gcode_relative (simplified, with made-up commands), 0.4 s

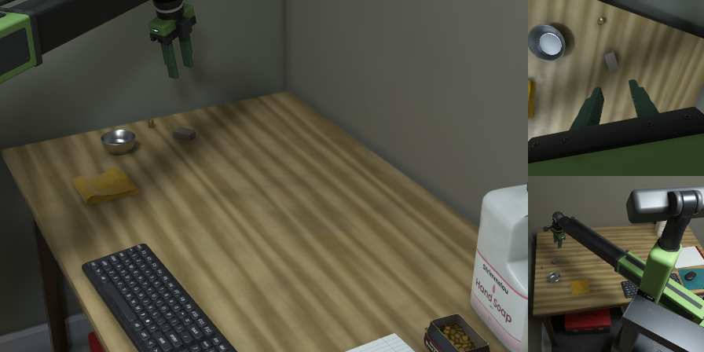R 229 918 202, 4 21 -98, 38 90 21, 44. Camera 886 -944 948, -21 86 -47, 97 23 -1

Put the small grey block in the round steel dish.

G91 G1 X-3.7 Y4.7 Z-0.5 A0.0 B0.1 C0.7 S43.6
